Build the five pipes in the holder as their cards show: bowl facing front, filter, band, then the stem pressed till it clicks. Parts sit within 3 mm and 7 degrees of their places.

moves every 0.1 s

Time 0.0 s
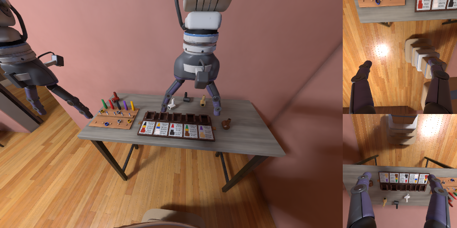C543 R514556311500600500400500509126t500426646i500574647e553487265 L422561313500600500600500490126t500575646i500426647e393489265 E506543

R501499498 L501499498
R501497498 L501496499e503495499
R501491498e497496504 L501490499e508484494
R502483498e496490506 L501482498e510474491
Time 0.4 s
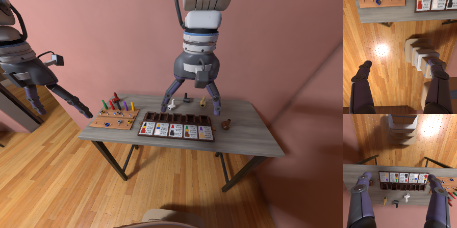C543 R514556311500600500400500510126t500426646i500574647e553488266 L422561313500600500600500491126t500575646i500426647e395488264 E506543

R502476498e494485505 L502476498e510471492
R501472498e491484502 L501472498e508473496
R501476499e493484502 L501474499e503477499
R501479499e495484503 L501478499e501480502
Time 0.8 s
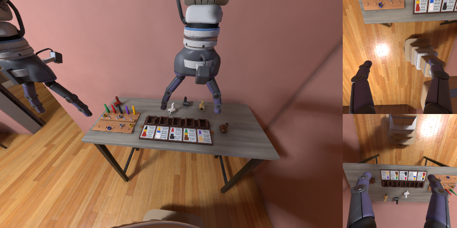C543 R514554312500600500400500509126t500426646i500574647e551489267 L422559313500600500600500491126t500575646i500426647e398484261 E506543

R501479499e496483503 L501479499e500480502
R501478498e496483503 L501477499e501479502
R502478498e496483503 L501477498e501479502
R502481498e497485505 L502481498e499481503
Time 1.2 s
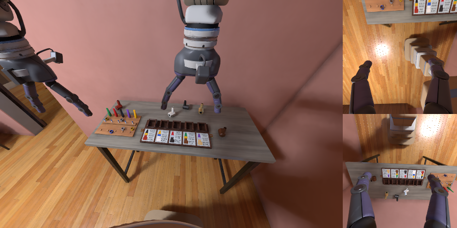C543 R514554312500600500400500510126t500426646i500574647e550491268 L422559314500600500600500490126t500575646i500426647e398486262 E506543

R501486498e501487508 L502486498e497484504
Re501494506 L501493499
hold
hold
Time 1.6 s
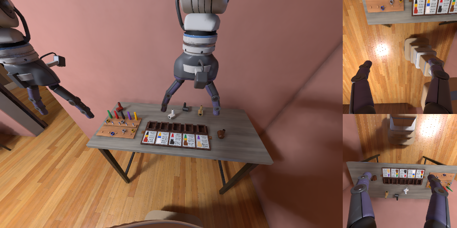C543 R513556312500600500400500509126t500426646i500574647e551492271 L422562314500600500600500490126t500575646i500426647e397485263 E506542

hold
hold
hold
B503499497
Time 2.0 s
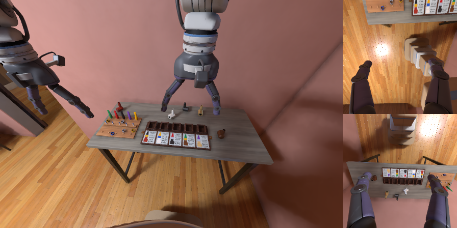C543 R514556312500600500400500509126t500426646i500574647e550492271 L422561314500600500600500490126t500575646i500426647e397485262 E506543

B508496492
B514493487
B519490481
B524487476
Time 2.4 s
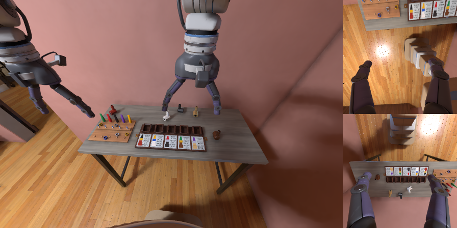C543 R514556313500600500400500510126t500426646i500574647e550492271 L422561315500600500600500490126t500575646i500426647e397485261 E506543

B529485471
B533483468
B536481464
B539480461
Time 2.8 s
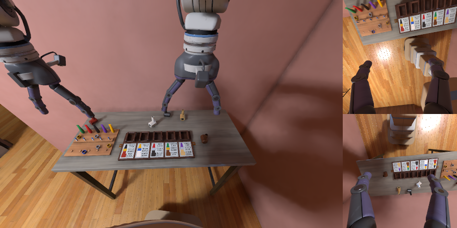C543 R514556313500600500400500509126t500426646i500574647e549492270 L422561314500600500600500490126t500575646i500426647e396485259 E506543

B541479459
B542477457
B543476456
B543477457
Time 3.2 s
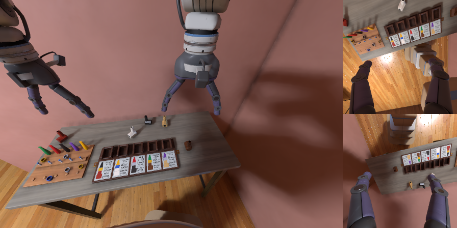C543 R514556312500600500400500510126t500426646i500574647e549492269 L422561314500600500600500490126t500575646i500426647e396485259 E506543

B541478459
B541478459
R501499497 B538480462
B535482465
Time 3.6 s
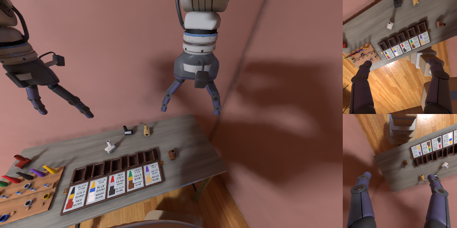C543 R514556312500600500400500509126t500426646i500574647e551492270 L422561314500600500600500490126t500575646i500426647e397485262 E506543

B530484470
B527486473
B522489479
B516492484
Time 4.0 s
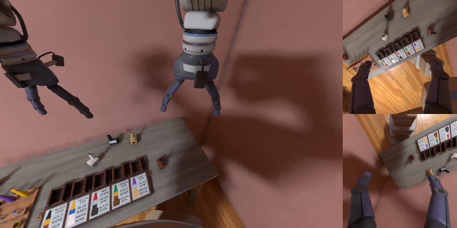C543 R513556312500600500400500509126t500426646i500574647e549491269 L421561313500600500600500490126t500575646i500426647e396485260 E506543

B511494489
B505497495
hold
hold
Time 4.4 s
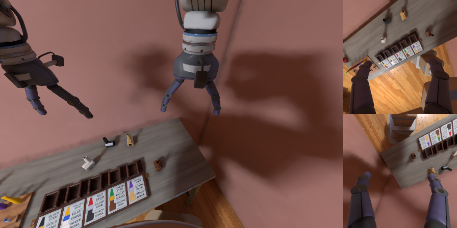C543 R513556312500600500400500509126t500426646i500574647e550491270 L421561313500600500600500490126t500575646i500426647e397485262 E506543

hold
hold
hold
hold
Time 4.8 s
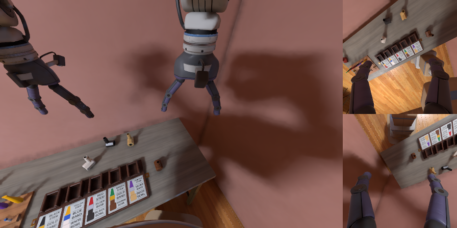C543 R514556312500600500400500510126t500426646i500574647e550492270 L422561314500600500600500490126t500575646i500426647e397485262 E506543

hold
hold
hold
L500498498500498499500
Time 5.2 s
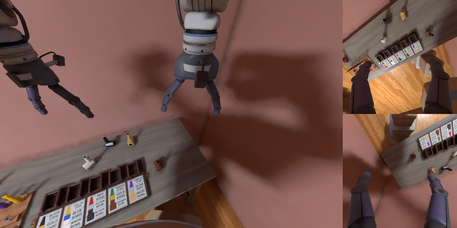C543 R514556312500600500400500509126t500426646i500574647e550492271 L422561314500600500600500491126t500575646i500426647e397485262 E506543

L497497498501495498500
L492497497501490497500e492502492
L488496495502485495500e488503487
L485496494502481492500e482506483
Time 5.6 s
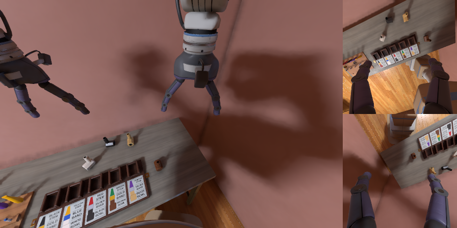C543 R513556312500600500400500509126t500426646i500574647e550492270 L417560313507600503599493509126t500575646i500426647e393486258 E506543

L483497492501477489500e478509480
L483499491500473487500e476513478
L485502490499470484500e473518476
L488504490497470481500e471524476
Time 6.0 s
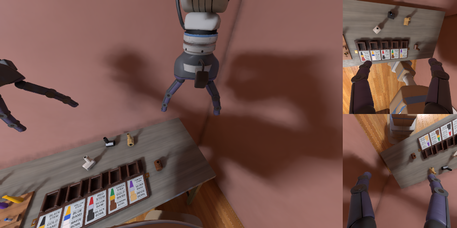C543 R514556312500600500400500510126t500426646i500574647e551492271 L411561310527596509583472548126t500575646i500426647e382493247 E506543

L493507490494470479500e471530478
L500511490491470476500e471535480
L508513491488471473500e472541483
L517513493484474471500e474546490
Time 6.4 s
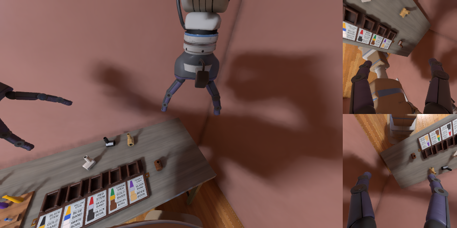C543 R514556313500600500400500509126t500426646i500574647e551492271 L412566307557581514539458582126t500575646i500426647e369508238 E506543

L527512494481479470500e479549499
L536511496478484471500e481552507
L535517504478487476500e486552518
L528531515480487486500e491549528
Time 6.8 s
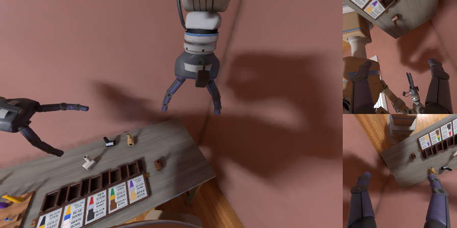C543 R514556313500600500400500510126t500426646i500574647e551492271 L427573308582557509504479598126t500575646i500426647e361531240 E506543

L524542519481488495500e498542535
L528547516480491500500e504536540
L530545511481494505500e509528542
L531543507483497509500e513518545
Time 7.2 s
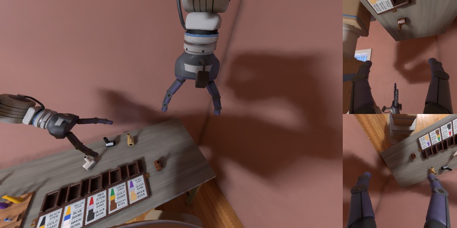C543 R514556312500600500400500510126t500426646i500574647e551492271 L439593315580560502492508599126t500575646i500426647e362547257 E506543

L528541504485498514500e517508546
L521538502488499518500e520499543
L513535502491500521500e523492541
L504531503494500523500e524488538
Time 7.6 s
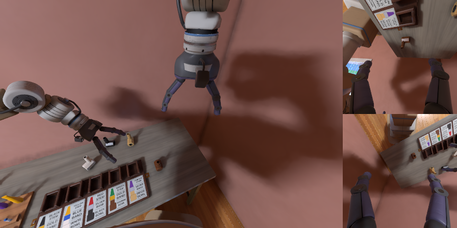C543 R514556312500600500400500510126t500426646i500574647e551492270 L446609316565576491488522597126t500575646i500426647e370547276 E506543

L496526504497499525500e526484533
L488520507500499525500e525480529
L482513510502498524500e524478524
L477508512503498523500e522478520
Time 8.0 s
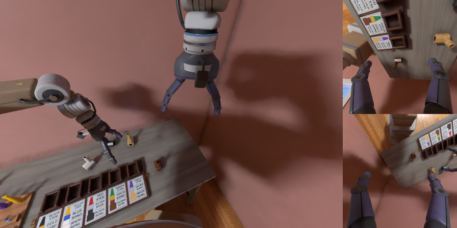C543 R514556312500600500400500510126t500426646i500574647e551492270 L440619320534594490478518596126t500575646i500426647e380539289 E506543

L477503512504498521500e520479516
L478499512505498518500e518480512
L480497511505498515500e515484509
L484495508504498512500e513487507
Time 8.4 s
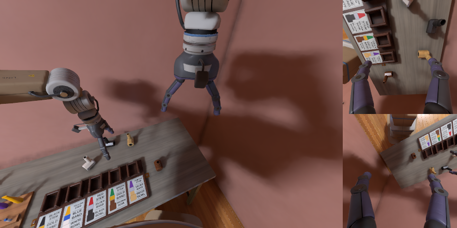C543 R514556312500600500400500510126t500426646i500574647e550492270 L428620326506600498471504596126t500575646i500426647e387531294 E506543

L489495505503499508500e510491505
L495497502502500504500
hold
hold
hold
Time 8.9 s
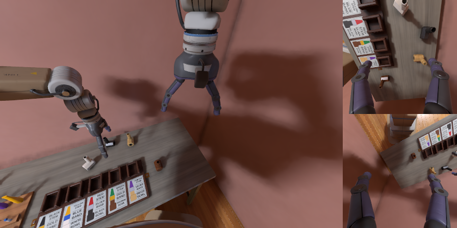C543 R514556312500600500400500510126t500426646i500574647e550492270 L425620328500600500471500596126t500575646i500426647e389528295 E506543

hold
L502498498
L502497497
L502497497
hold
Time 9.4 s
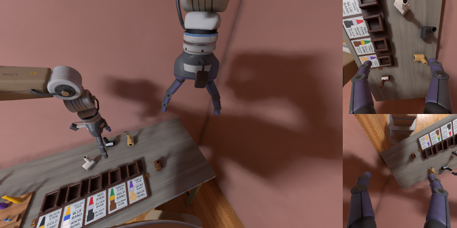C543 R514556312500600500400500510126t500426646i500574647e550492270 L425619327500600500471500596126t500575646i500426647e389528295 E506543

hold
R510500497e509497500 L502499500t500497500i500504500
R521500496e523492500 Lt500488500i500512500
R536499495e538488497 L502500501t500488500i500512500
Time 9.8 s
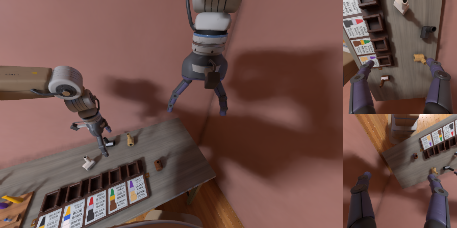C543 R520556312500600500400500509126t500426646i500574647e556490270 L426620328500600500471500596115t500566646i500435647e390528295 E506543

R548499493e547486492 L503501503t500490500i500511500
R554499492e547487487 L503502504t500493500i500511500
R555499492e543491486 L502504506t500495500i500511500
R553499492e539496487 L502505508t500495500i500511500
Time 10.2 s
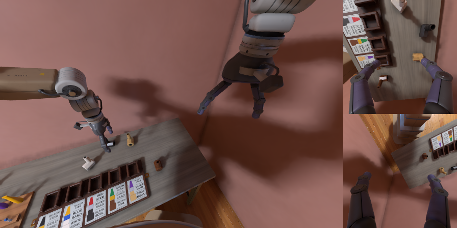C543 R539556310500600500400500510126t500426646i500574647e577484265 L426621330500600500471500596095t500557646i500446647e390529296 E506543

R550499493500500500500e535499488 L503506509t500494500i500511500
R538499494 L504507510t500493500i500511500
R525499495 L504507511t500492500i500511500
R513499497 L503507512t500492500i500512500
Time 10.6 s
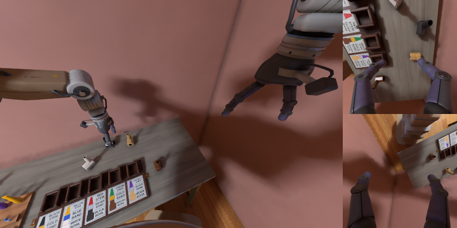C543 R557556308499600500400499509126t500426646i500574647e590484260 L427625336500600500471501596070t500548646i500461647e394531299 E506543

L504508512t500492500i500512500
L504508513t500492500i500505500
L504508513t500492500i500506500
L504508512t500489500
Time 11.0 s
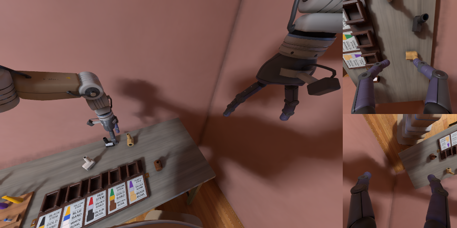C543 R557556308500600500400500509126t500426646i500574647e591484260 L429630342500600499471501596051t500538647i500470647e400534303 E506543

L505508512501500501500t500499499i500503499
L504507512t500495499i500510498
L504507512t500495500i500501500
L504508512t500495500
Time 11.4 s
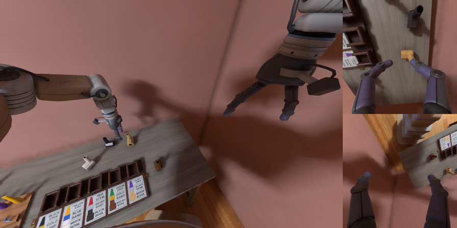C543 R557556308500600500400500510126t500426646i500574647e590484260 L430634348500600500471500596039t500531646i500475646e406538306 E506543

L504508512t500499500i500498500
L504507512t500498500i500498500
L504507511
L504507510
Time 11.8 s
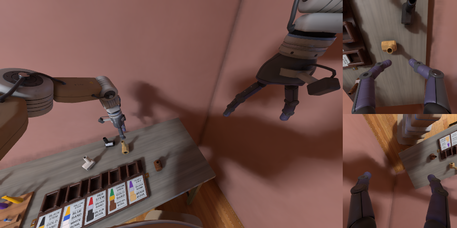C543 R557556308500600500400500510126t500426646i500574647e590484260 L432638354500600500471500596039t500528646i500473646e413542308 E506543

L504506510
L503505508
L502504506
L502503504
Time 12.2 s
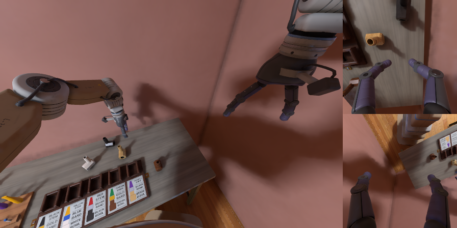C543 R557556307500600500400500510126t500426646i500574647e590484260 L433641358500600500471500596039t500528646i500473646e419545310 E506543

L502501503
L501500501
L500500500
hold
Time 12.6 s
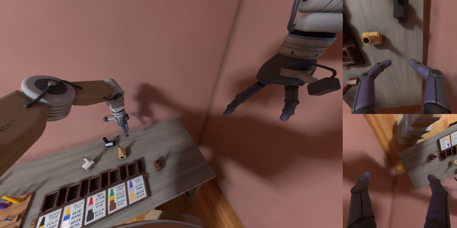C543 R557556307500600500400500510126t500426646i500574647e590484260 L433642360500600500471500596039t500528646i500473646e422547310 E506543

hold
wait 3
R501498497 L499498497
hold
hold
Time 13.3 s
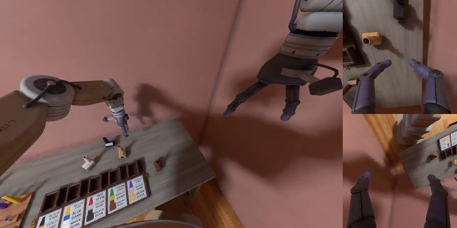C543 R557556307500600500400500510126t500426646i500574647e591484260 L433641359500600500471500596039t500528646i500473646e421547310 E506543

hold
L498499492500499500500
L496499485
L494498475500498500500e471499494
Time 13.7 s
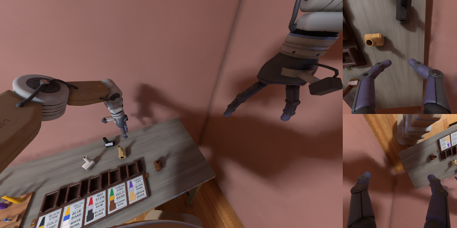C543 R557556307500600500400500510126t500426646i500574647e590484260 L432642358499600500470500595039t500528646i500473646e417546309 E506543

L491497466500497500500e462498490
L489497462500496499500e463496488
Re497500503 L490498463499496499500
L494500472499497500500e481499492
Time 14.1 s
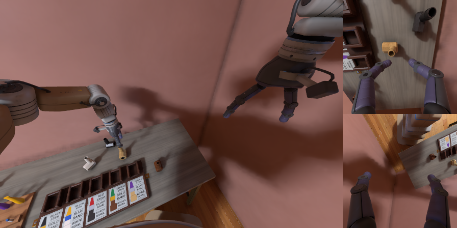C543 R557557307500600500400500510126t500426646i500574647e591484260 L428642343500600501465499594039t500528646i500473646e400546304 E506542

L496501482
R501498499 L499497493
hold
L501499498
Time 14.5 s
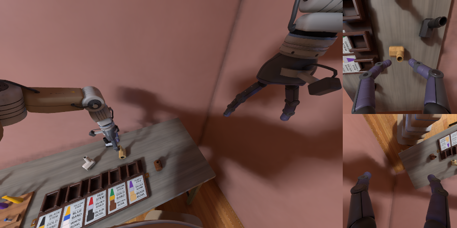C543 R557556307500600500400500510126t500426646i500574647e591484260 L427642338500600500464500593039t500528646i500473646e397544302 E506543

hold
hold
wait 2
L501499500
hold
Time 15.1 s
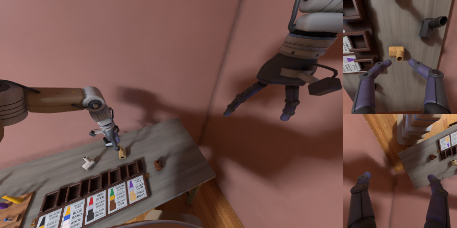C543 R557556307500600500400500510126t500426646i500574647e591484260 L427642338500600500464500593039t500528646i500473646e397544303 E506543

hold
hold
L500506498t500495500i500505500
L500514498
L500517499t500495500
